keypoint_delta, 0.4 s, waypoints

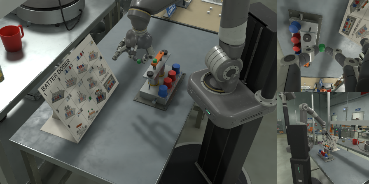R 30 961 1228, 1 98 22, -96 -6 29, 13, tips 0 -22 176, 30 102 173, 0 15 178, -30 102 173. Base. Camera 2017, 2 69 72, 100 -3 0

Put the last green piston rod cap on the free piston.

R562488573490499506516501498t500506498i500494503m500492497r500494503 B500500500
